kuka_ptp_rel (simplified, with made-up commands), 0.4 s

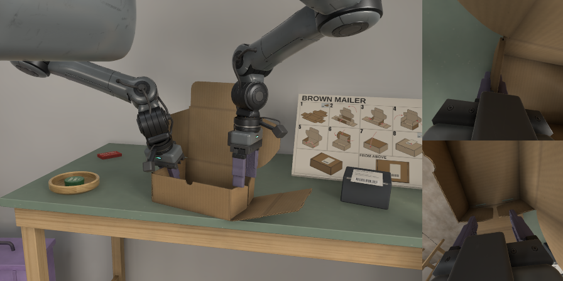R joints 82 18 -106 78 -70 -4 58, 517 -96 91, 0 1 -100, 100 4 0, 74. L joints 61 32 -93 92 -53 -46 138, 528 136 34, 44 2 -90, 5 -100 0, 13. Torso joints 617. Base. Camera -244 -423 376, 85 48 -23, 49 -87 2

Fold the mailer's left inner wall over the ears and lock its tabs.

R: PTP_REL {A1 -0.02, A2 0.13, A3 -0.05, A4 0.09, A5 0.01, A6 -0.05, A7 -0.04}
R: GRIP(74.0)
L: PTP_REL {A1 -0.35, A2 -0.82, A3 -2.26, A4 -1.97, A5 3.72, A6 0.47, A7 -1.78}
L: GRIP(27.9)
